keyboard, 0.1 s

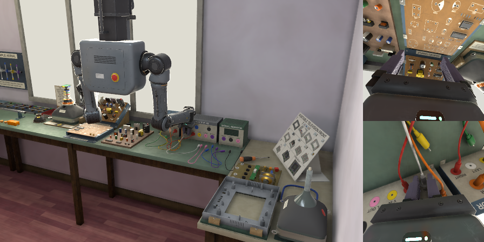R 40 833 2168, -5 90 44, -89 -24 39, 22. L -635 703 2249, 16 92 36, -92 0 40, 94. Base. Camera 887, 0 33 95, 100 0 0

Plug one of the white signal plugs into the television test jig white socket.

R> z5
